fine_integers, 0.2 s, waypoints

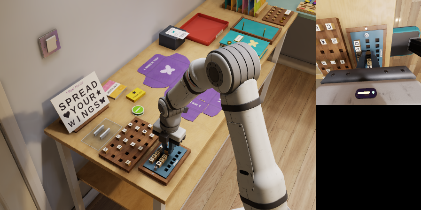R 462 -208 61, 0 0 -100, -100 1 0, 15. Base. Camera 99 466 993, 38 -63 -68, -84 -54 2
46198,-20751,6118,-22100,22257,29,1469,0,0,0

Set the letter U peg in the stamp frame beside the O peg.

46212,-20753,4805,-22100,22249,2,0,22,0,0
